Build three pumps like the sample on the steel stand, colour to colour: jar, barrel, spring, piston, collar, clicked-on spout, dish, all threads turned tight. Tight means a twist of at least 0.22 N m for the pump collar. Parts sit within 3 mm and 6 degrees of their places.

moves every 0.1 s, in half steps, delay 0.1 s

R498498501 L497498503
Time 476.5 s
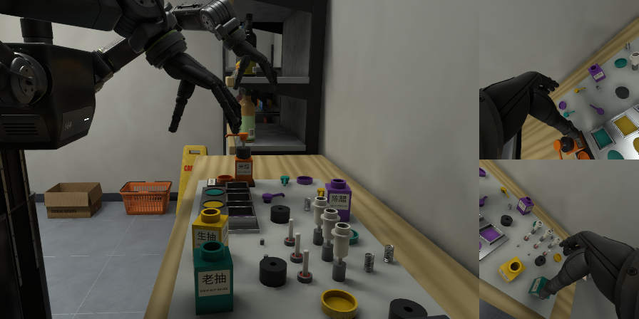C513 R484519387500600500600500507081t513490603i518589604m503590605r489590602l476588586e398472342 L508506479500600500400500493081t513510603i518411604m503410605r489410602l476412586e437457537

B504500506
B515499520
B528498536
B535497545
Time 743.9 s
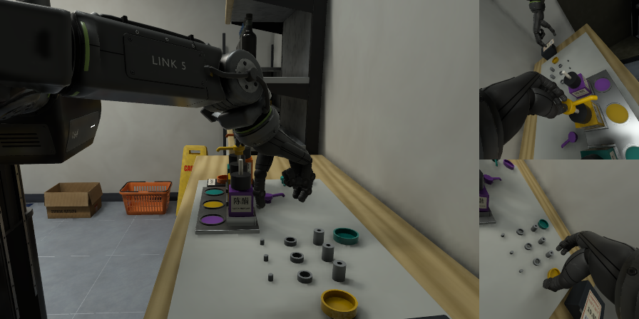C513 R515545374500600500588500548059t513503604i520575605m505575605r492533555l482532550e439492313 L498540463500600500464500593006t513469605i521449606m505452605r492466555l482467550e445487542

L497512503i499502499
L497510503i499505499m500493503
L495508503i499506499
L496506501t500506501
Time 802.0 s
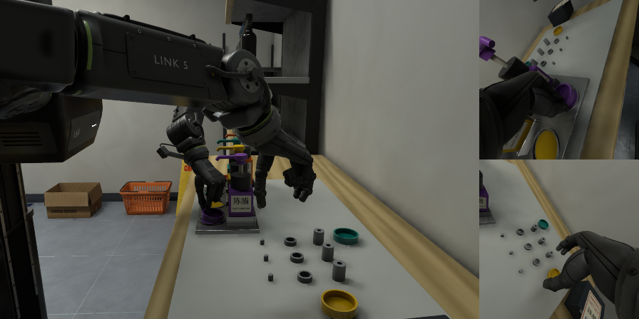C513 R515545374500600500588500548059t513503604i520575605m505575605r492533555l483532550e439492313 L479577442494600494419498558000t514468605i515457605m505462553r491464547l482465543e459504528

L497502497497500497500
L499502502495500495500
L500502506491500494500
L498502508492500492500
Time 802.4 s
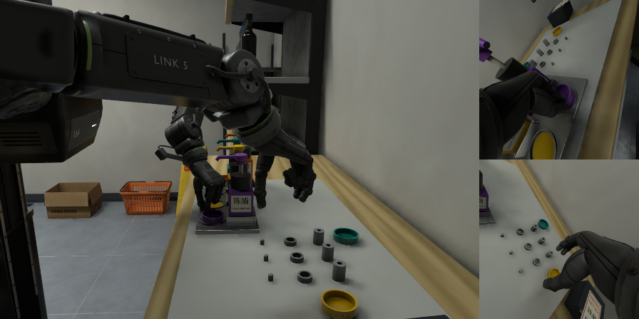C513 R515545374500600500588500548059t513503604i520575605m505575605r492533555l482532550e439492313 L479578441496600493419501558000t514468605i515457605m505462553r491464547l482465543e458506529

L497504505492500492500e490514514
hold
L497502503497500497500
hold
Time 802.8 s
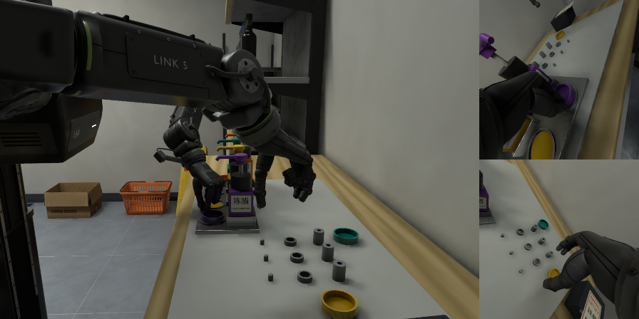C513 R515545374500600500588500548059t513503604i520575605m505575605r492533555l482532550e439492313 L479578441500599489419506558000t514468605i515457605m505462553r491464547l482465543e456508530

L498500501
hold
hold
L498498501
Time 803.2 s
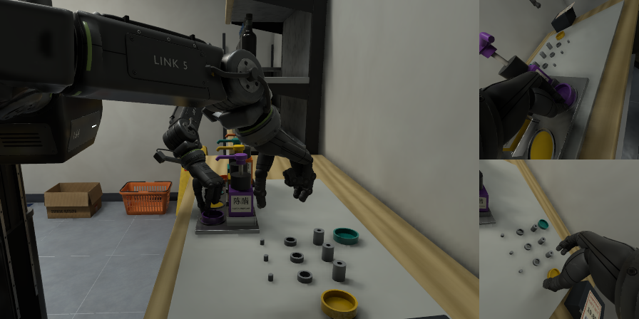C513 R515545374500600500588500548059t513503604i520575605m505575605r492533555l482532550e439492313 L479578441500599489419507558000t514468605i515457605m505462553r491464547l482465543e456508531

hold
Rt500499500i499502500m500496499 Lt501488496
Rt500495500i497507500m499481492
Rt500490500i495511499m499468477
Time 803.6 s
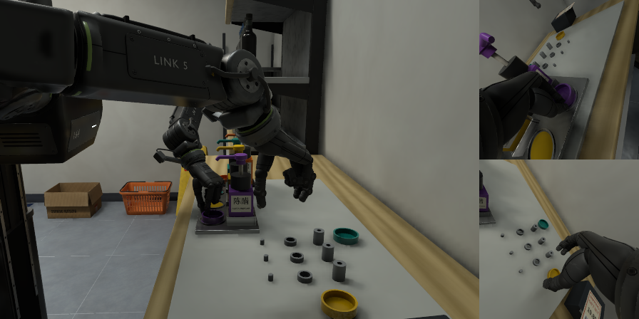C513 R515545374500600500588500548059t513503604i519576605m505573605r492533555l483532550e439492313 L478578441500599489419507558000t514468605i515457605m505462553r491464547l482465543e456508531

Rt500488499i494512498m500468466
Rt500491499m500480466
Ri498504499m500493482
Ri499501500m501498491
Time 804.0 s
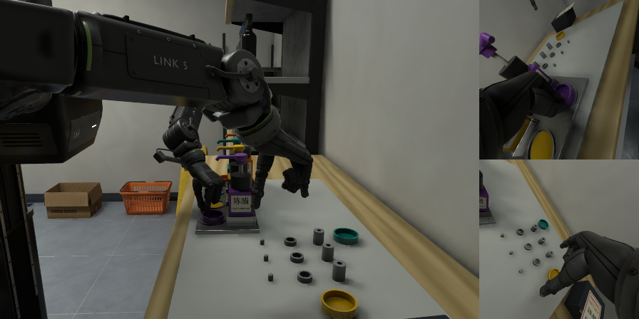C513 R515545374500600500588500548060t512490603i513589604m505537568r492533555l482532550e439492313 L478578441500599489419507558000t514467605i515457605m505462553r491464547l482465543e456508531

Rm500500496
Rt500502501i499492502 Lt501491497i500505498
Rt500508501i499488502 Lt500497499i500502499
Rt500511501i500489501 Lt500501500i500499500
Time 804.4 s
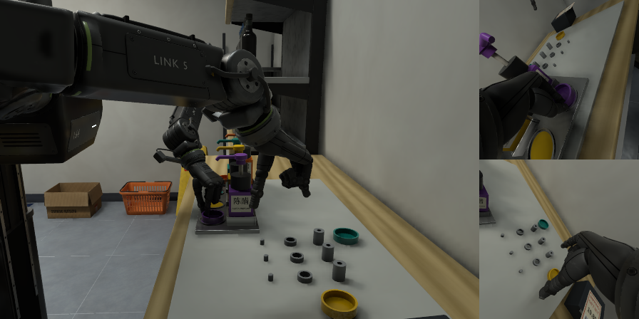C513 R515545374500600500588500548058t512490604i513585605m505537563r492533555l483532550e439492313 L478578441500599489419507558000t514468605i514457605m505462553r491464547l482465543e456508531

Rt500512501i500489500 Lt500501500
Ri500490500 Lt500501500i500497501
Ri500489500 Lt501501500i500496501
R498500499t500503498i500489500 L498496501t500505499i499491500m500500501r500501501l500500501
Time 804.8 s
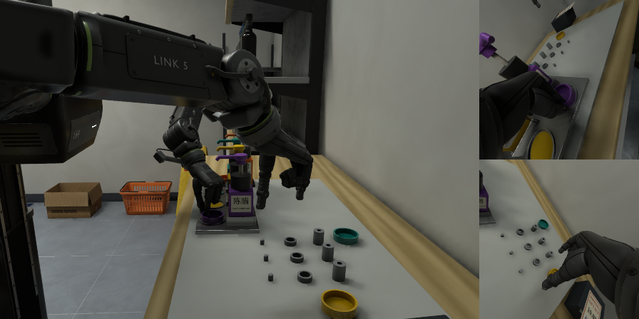C513 R515545374500600500588500548038t513504606i512571606m505537562r492533555l483532550e439492313 L479578441500599489419507558000t513470605i514456606m505462553r491464547l482465543e456508531

R506512493t500507499i500489500 L496478501t500510499i499487499m500501505l500501503
R515528483t500509500i500494500 L493458502t499508499m500502506r500501505
R528550472t500511500i500494500 L479436501t499504500i499493500m500502504r500501504l501501504
R537566460t500511500i500496500 L465422499t499500500m500501503l501501503
